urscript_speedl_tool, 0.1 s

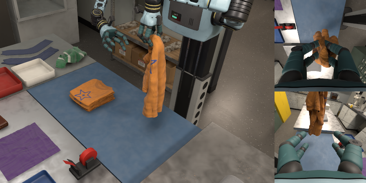R -52 596 1149, 56 33 -76, -75 -19 -63, 69, tips 19 -43 131, 19 42 131, -19 42 131, -19 -42 131. L 82 484 988, 1 100 0, 71 -1 71, 0, tips 19 10 128, 19 -6 127, -19 -9 129, -19 9 129. Base. Camera 994, 4 60 80, 100 -7 0

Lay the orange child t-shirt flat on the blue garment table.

speedl(in_tool([-0.020, -0.003, 0.014, 0.02, -0.01, -0.68]), a=5) # right
rq_move(100) # right
set_thumb([0.000, 0.000, 0.000]) # right
set_index([0.000, 0.010, -0.010]) # right
set_middle([0.000, 0.010, -0.010]) # right
set_ring([0.000, -0.010, -0.010]) # right
speedl(in_tool([0.000, 0.000, 0.000, 0.00, 0.00, 0.00]), a=5) # left
rq_move(255) # left
set_thumb([0.000, 0.000, 0.000]) # left
set_index([0.000, 0.000, 0.000]) # left
set_middle([0.000, 0.000, 0.000]) # left
set_ring([0.000, 0.000, 0.000]) # left
set_base([0.000, 0.000, 0.00])
